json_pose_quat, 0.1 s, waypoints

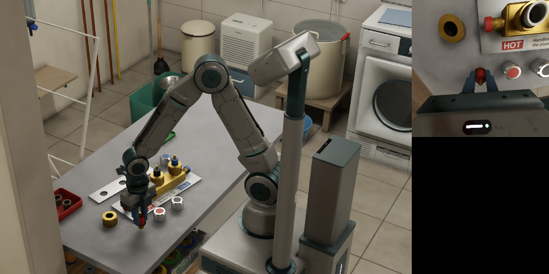R 393 212 47, -1 -1 -100, -17 -98 1, 22. Base. Camera -638 1404 1387, 46 -70 -55, -84 -55 0
{"arm": {"position": [0.393, 0.212, 0.047], "rotation": [0.004, 0.996, -0.088, -0.003], "gripper": 0.022}, "base": [0.000, 0.000, 0.000]}

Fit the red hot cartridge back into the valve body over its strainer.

{"arm": {"position": [0.413, 0.188, 0.090], "rotation": [0.003, 0.996, -0.094, -0.004], "gripper": 0.000}}
